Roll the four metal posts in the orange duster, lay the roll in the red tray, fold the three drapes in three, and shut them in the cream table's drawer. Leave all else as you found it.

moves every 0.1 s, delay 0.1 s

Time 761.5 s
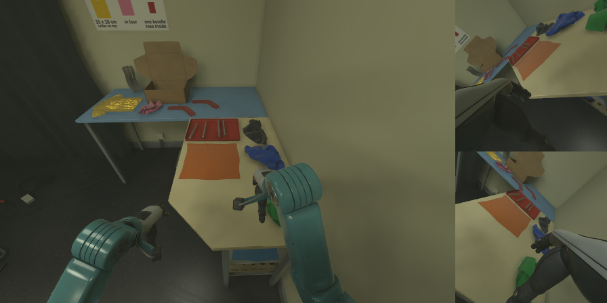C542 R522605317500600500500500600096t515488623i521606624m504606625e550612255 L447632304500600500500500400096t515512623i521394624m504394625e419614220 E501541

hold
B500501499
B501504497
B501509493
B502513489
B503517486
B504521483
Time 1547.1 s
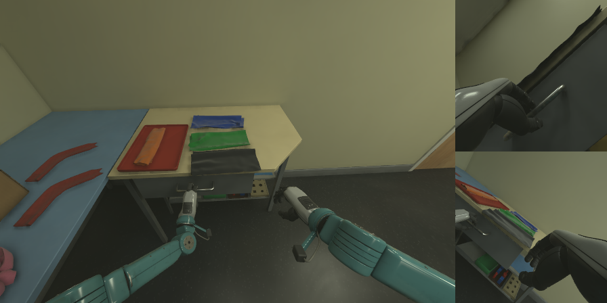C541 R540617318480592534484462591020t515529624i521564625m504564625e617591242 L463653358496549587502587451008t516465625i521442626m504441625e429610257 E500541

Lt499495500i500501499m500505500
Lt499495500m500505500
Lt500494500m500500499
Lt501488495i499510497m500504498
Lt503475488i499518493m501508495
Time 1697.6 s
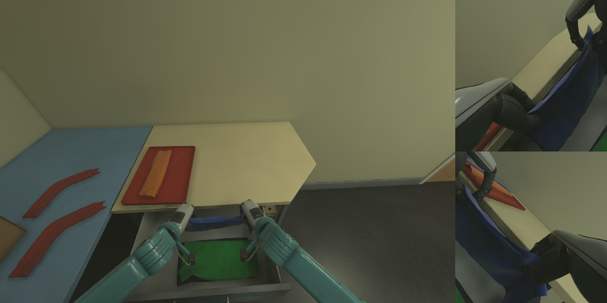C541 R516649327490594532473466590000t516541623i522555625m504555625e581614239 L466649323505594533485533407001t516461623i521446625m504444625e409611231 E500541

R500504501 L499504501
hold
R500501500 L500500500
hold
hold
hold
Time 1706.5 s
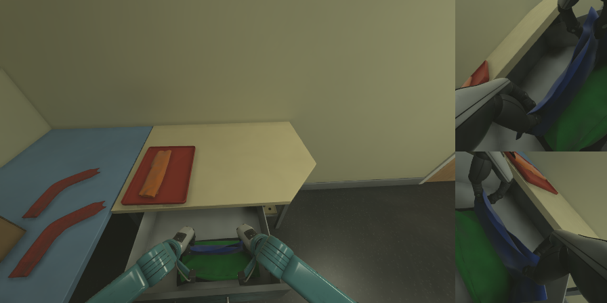C541 R515662305500600499461501592000t514540623i517555625m504554625e582614239 L465666305500600500484500401001t517461624i522446625m505445625e408610230 E500541

hold
hold
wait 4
R500500501499500499500 L500500501499500500500
R500499501498500499500 L500499501498500501500
R500499503495501498500 L500498502496500501500
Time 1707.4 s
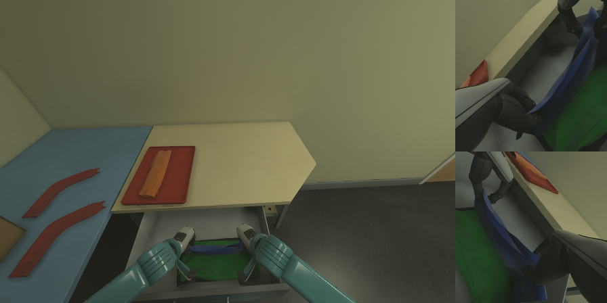C541 R515662305501600498461502592000t514540623i517555625m504554625e582614240 L465666305500600499484499401001t517461624i522446625m505445625e408611231 E500541

R500498504493501497500 L501498502493500501500
R499497505492501497500 L500498503492500501500
R499497505492501497500 L500498504492500502500
R500497505492501497500 L500497504493500502500
R500498505492500496500 L500497503493500501500
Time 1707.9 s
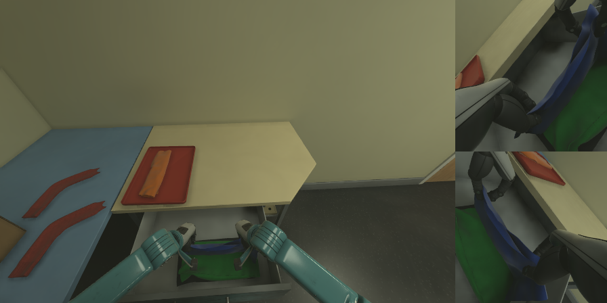C541 R515660307506599484463517592000t514540623i517555625m504554625e577614247 L465665306497599486484485402001t517461624i522446625m505445625e410611238 E500541

R500498504492500496500e493496518 L500497503492500501500
R499497504492501497500 L500498503492500502500
R500497505492501497500 L500498503492500502500
R500498505492501497500 L500497503492500501500
R500498505492501497500 L500497504493500501500
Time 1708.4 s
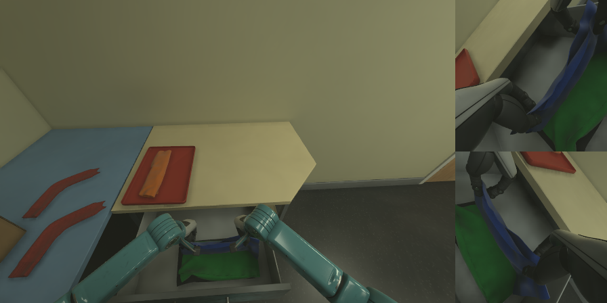C541 R514659309512595470466533588000t514540623i517555625m504554625e572612255 L465663307495596471484471406001t517461624i522446625m505445625e413610245 E500541

R500498504492501497500 L500498503493500501500
R500498503494500498500 L500498502495500501500
R500499502496500499500 L500499501496500501500
hold
hold
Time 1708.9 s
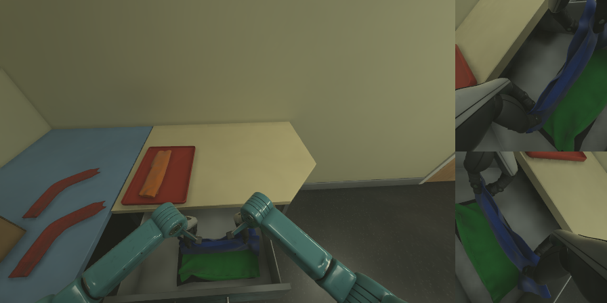C541 R514658310515591461468542585000t514540623i517555625m504554625e569611260 L465662308494593463485463409001t517461624i522446625m505445625e415610249 E500541

hold
hold
L500500500
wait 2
R500501500 L500501500
R500503500 L500502500
R500506500501500500500 L500504499501500500500
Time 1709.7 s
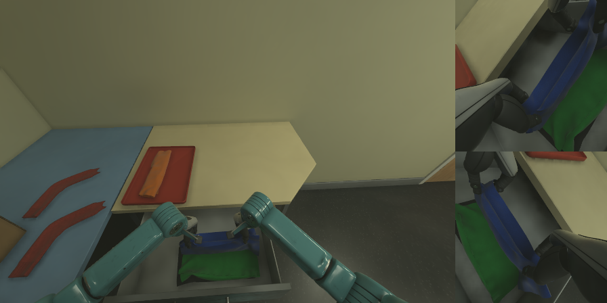C541 R514659310515591461468542585000t514540623i517555625m504554625e569611260 L465663308494593463485463408001t517461624i522446625m505445625e415610249 E500541

R500508499502500500500 L500505499
R501508499502500500500 L500506499501500500500e497500499
R500508500 L500506499502499500500
R500509500502500501500 L500505499
R500509499 L500505498501500500500
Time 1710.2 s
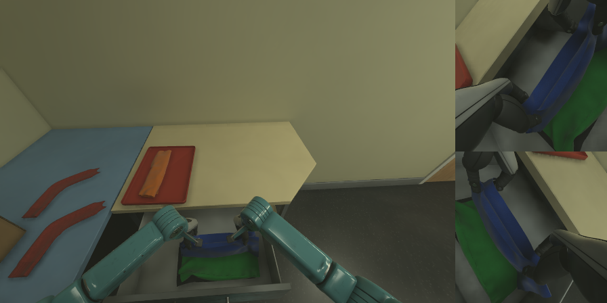C541 R514663310514592463468540586000t514540623i517555625m504554625e570611258 L465665307494594465485465407001t517461624i522446625m505445625e414610248 E500541

R501509498503501501500 L500506498502500499500
R500509498504501501500 L500507498504500499500
R500508498506501502500 L499507498506500499500
R501508497507502502500 L499507497507500499500
R501509497508502502500 L500507496507500499500
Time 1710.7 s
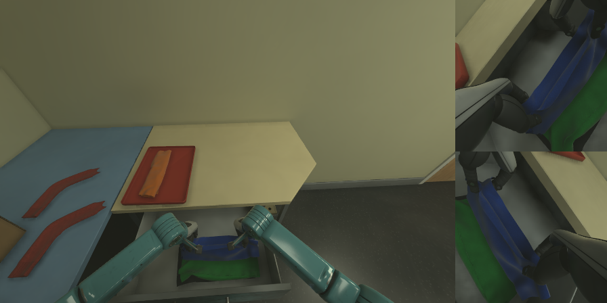C541 R515668309511595471469531590000t514540623i517555625m504554625e572613253 L465669306496596473485473405001t517461624i522446625m505445625e413611243 E500541

R501509497508502503500 L500507496507500499500
R501508497507502503500 L500507497507500499500
R501508497507501502500 L500506497507500499500
R500506498506501502500 L499505497505500499500
R500504498504501501500 L499503498504500499500
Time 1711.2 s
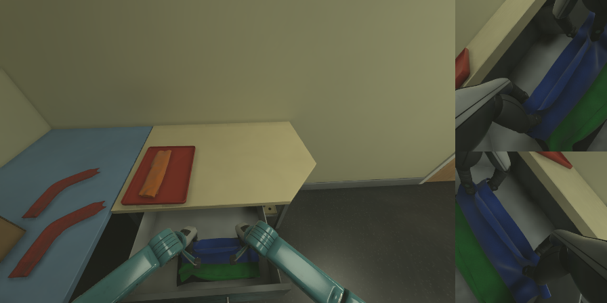C541 R515672308506598483470518594000t514540623i517555625m504554625e575615246 L466672305497599484485484403001t517461624i522446625m505445625e412611237 E500541

L500502499
hold
hold
hold
hold
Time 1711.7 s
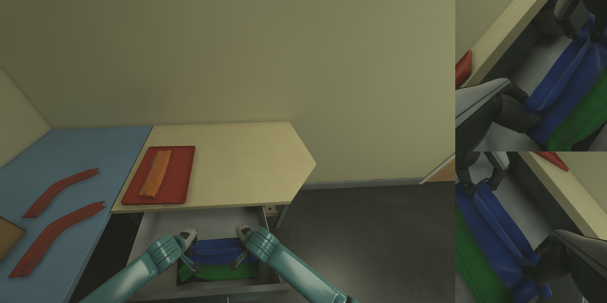C541 R515673308506599485470516594000t514540623i517555625m504554625e575615245 L466673305498599487484486402001t517461624i522446625m505445625e411611236 E500541

hold
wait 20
R500499501 L500498500
R500497501 L500496501
R500493502499499500500 L499494502501500500500
R500491503 L499491503
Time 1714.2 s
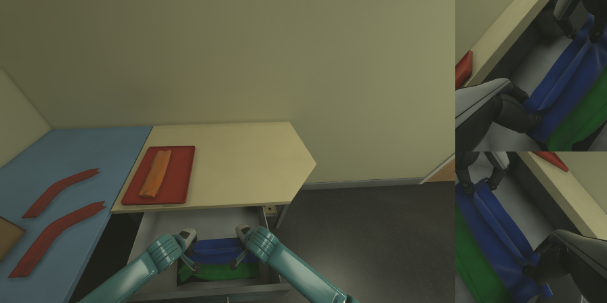C541 R515671308506599485470517594000t514540623i517555625m504554625e575615245 L465672305498599487484487402001t517461624i522446625m505445625e411611236 E500541

R500489504499500500500 L500490503501500500500
R501489503498500500500 L500489504501500500500
R501488504498499500500 L500488504502501500500
R500488504498499500500 L499488504
R500489504 L499489503501500499500
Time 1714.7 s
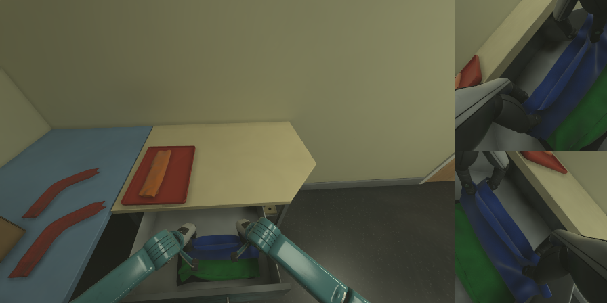C541 R515665310506598482469519593000t514540623i517555625m504554625e575614249 L465666307498599490484489402001t517461624i522446625m505445625e410611237 E500541

R500489504498499500500 L499489504501500499500
R501489505498499499500 L500490504501500500500
R500489505498500499500 L500490506501500500500
R500491505497500499500 L500491507501500500500
R500491506497499499500 L500490507501500500500
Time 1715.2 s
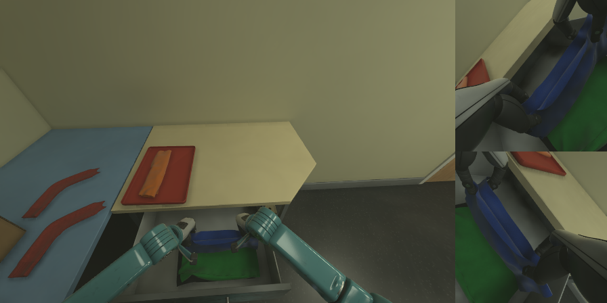C541 R515659313507597478468524592000t514540623i517555625m504554625e574613253 L465660310499600492484491402001t517461624i522446625m505445625e409610239 E500541

R500491507497499499500 L500490508501500500500
R501491507497500499500 L500491508501500500500
R501491507497500499500 L500491508501500500500
R500491506498499499500 L500491508501500500500
R500491506498499499500 L500491508501500500500
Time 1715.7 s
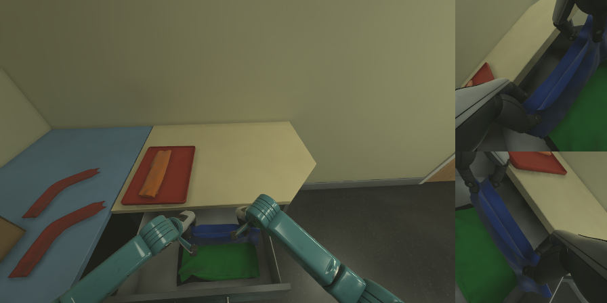C541 R515654316509596473467528590000t514540623i517555625m504554625e572611258 L465655315499600494484493402001t517461624i522446625m505445625e410610242 E500541

R500493506497500499500 L500493508501500500500
R500495507497500499500 L500495509
R501498508498499499500 L500497511
R501500508498499499500 L501499511
R500502507498499499500 L501501510e500497508
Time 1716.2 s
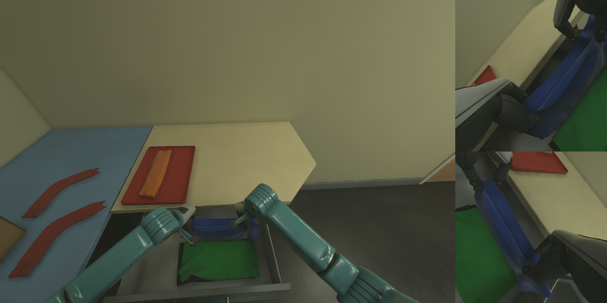C541 R515653320511594469467533588000t514540623i517555625m504554625e570609263 L466653320499600494484494402001t517461624i522446625m505445625e411609246 E500541

R500502505 L500501508
R500501503499499500500 L499500505t500488496i499509497m500504498
Lt500490496i499508497
R500500500500500500500
R500500500
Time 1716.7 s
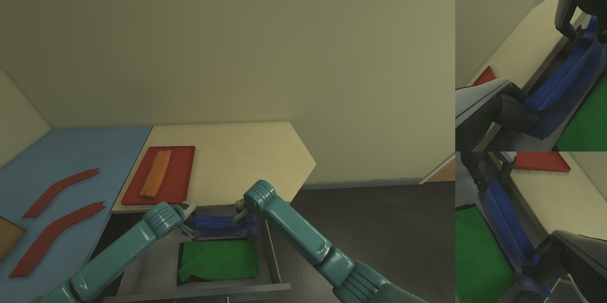C541 R515653321512594468466534588000t514540623i517555625m504554625e569608264 L466653322499600494484494402001t517462624i521446625m504445625e411609248 E500541

hold
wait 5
R501502500 L500502500
R500504500 L500504500
R500506500 L500506500
R500508499 L500507500
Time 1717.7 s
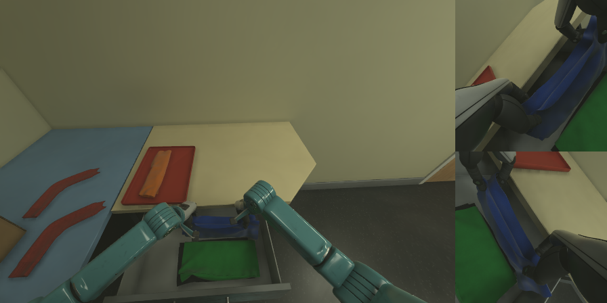C541 R515654321512594468467534588000t514540623i517555625m504554625e569608264 L466654322499600494484494402001t517462624i521446625m504445625e411609248 E500541

R500510499 L500509499
R500510499 L500509499
R499509500 L500509499499500499500
R499509499 L500509498
R500508497501500500500 L500508496501500500500
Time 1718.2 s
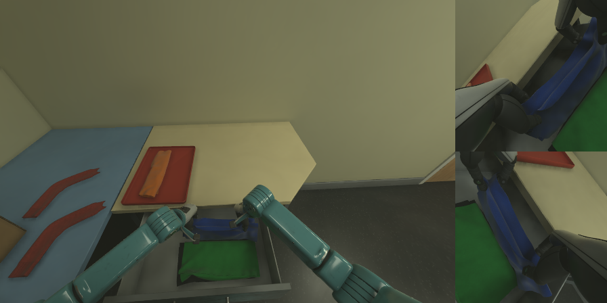C541 R515659321512594468467534588000t514540623i517555625m504554625e568609263 L466659321499600493484493402001t517462624i521446625m504445625e412610246 E500541

R500507495502501500500 L500507494
R500506494503501501500 L500506493501500500500
R500506493503501501500 L500505492502500499500
R500506493503500501500 L500506491502500499500
R499505493503500501500 L499506492502500500500
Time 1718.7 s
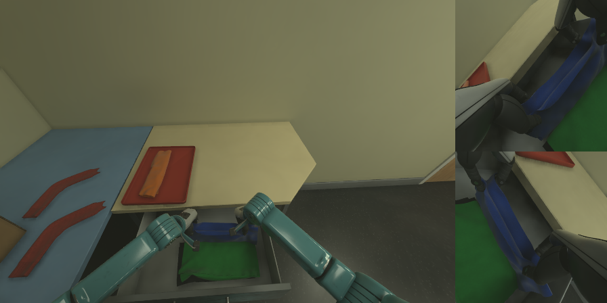C541 R515663318510595472467530590000t514540623i517555625m504554625e570611258 L466663318500600496484496401001t517462624i521446625m504445625e411610242 E500541

R499505493503501501500 L499506492502500500500
R500506493503501501500 L499506492502500500500
R501506493504501501500 L500506491502500499500
R501506492505501502500e509503488 L500506491503500499500
R500506492507501502500 L500506491504500499500
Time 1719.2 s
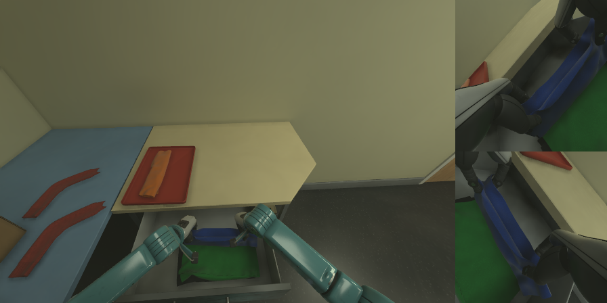C541 R515666314508597478468524592000t514540623i517555625m504554625e573613252 L466666313501600500484500401001t517462624i521446625m504445625e410611236 E500541

R501506492507501502500 L500506492504500500500
R500506492507501503500 L500506492504500500500
R500506492507501503500 L500507492504500499500
R501506491508501502500 L500507491504500499500
R501506491508501502500 L500506491504500499500
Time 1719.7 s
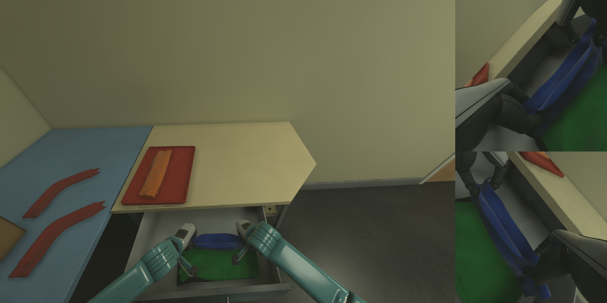C541 R515669311503600491469510595000t514540623i517555625m504554625e577615243 L465669309502600507484507402001t517462624i521446625m504445625e410611229 E500541

R500506492506501502500 L500506492503500499500
R500506492505501502500 L500506492502500500500
R500506492504500501500 L500506492
R500506492502500500500 L500506492499500500500
R500506493501501500500 L500506492498500500500
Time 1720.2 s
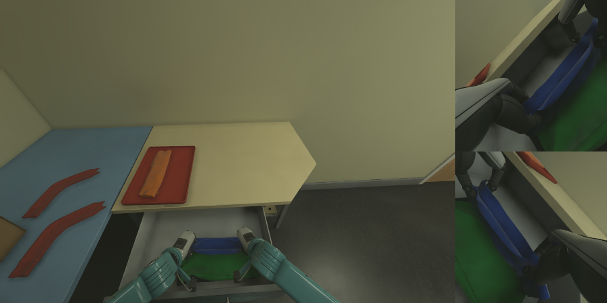C541 R515672307500600501470500595000t514540623i517555625m504554625e578615236 L466672305502599511484511402001t517462624i521446625m504445625e410612224 E500541

R500507493 L500507493497500500500
R500506493 L500506493497500501500
R500506492 L500506493497500501500
R500506492 L500506492497500501500
R500507493498501500500 L500506493496500501500
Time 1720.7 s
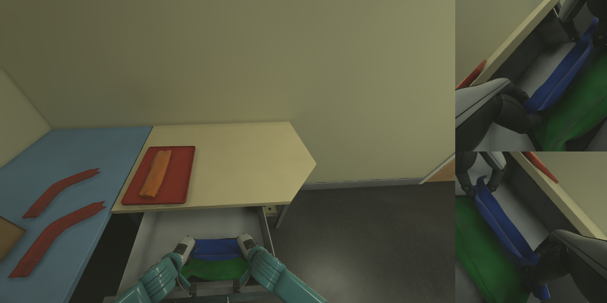C541 R515676303500600501471499596000t514540623i517555625m504554625e578616233 L466676301501600506484506402001t517462624i521446625m504445625e411612223 E500541

R500507494497501499500 L501506493495500501500
R500506495496500499500 L501506494494500501500
R500504496497500499500 L500505496495500500500
R500503497498500499500 L500503498497500500500
L500502498
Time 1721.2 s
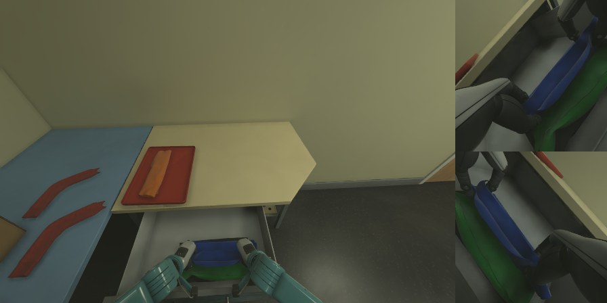C541 R515679300502600496471505596000t514540623i517555625m504554625e577616233 L466679297500600497484497401001t517462624i521446625m504446625e411612225 E500541

R500500500499500500500
hold
hold
hold
Ri503483493 L499500500499500500500t500489497m500503499
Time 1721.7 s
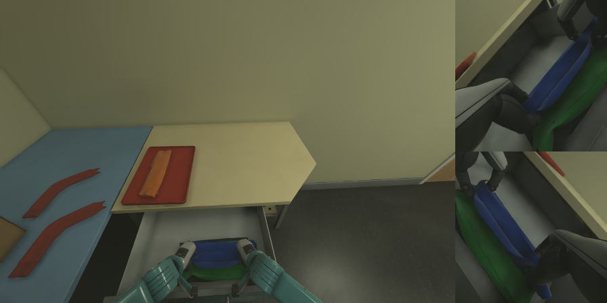C541 R515679299502600495471506596000t514540623i517555625m504554625e577616233 L466679297500600497484497401001t517462624i521446625m504446625e411612225 E500541

R500500500499500500500t503514494i503488495m500498498 L500500500498500501500t499495498i499502498m500499499
R500500500498500500500t501498499i504502499m500507500 L500499500497500501500t499504500i500493500m500492500
R500500500497500499500t500487501i503511500m500513500 L500499500496500501500t498511500i500487500m500488500e498499508
R500500500497500499500t500485502i502513501m500513501 L500500501496500501500t499513501i500487501m500489501
R499500499497500499500t500486502i501511501 L500500500496500501500
